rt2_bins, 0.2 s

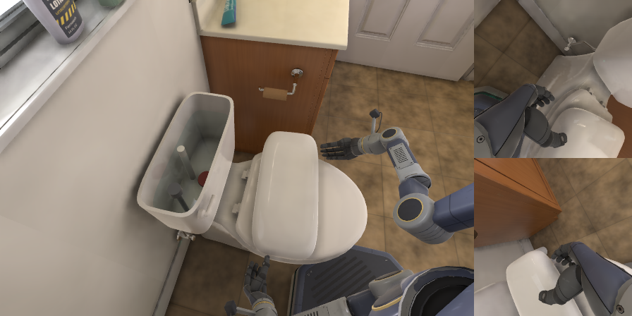R 526 -178 66, 56 78 -26, 25 -46 -85, 72, tips 15 3 125, 21 90 125, 4 90 125, -13 90 122, -27 89 109. L 309 261 34, 67 -71 -19, -19 -42 89, 73, tips 15 -3 124, 21 -91 126, 4 -91 125, -12 -92 122, -28 -91 108. Camera 196 359 884, 48 -23 -84, -51 -86 -5

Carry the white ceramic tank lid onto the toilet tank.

0 131 124 123 130 127 130 64 128 128 128 128 128 128 128 128 128 128 128 128 128 128 128 129 128 128 130 129 131 60 128 128 128 128 128 128 128 128 128 128 128 128 128 128 128
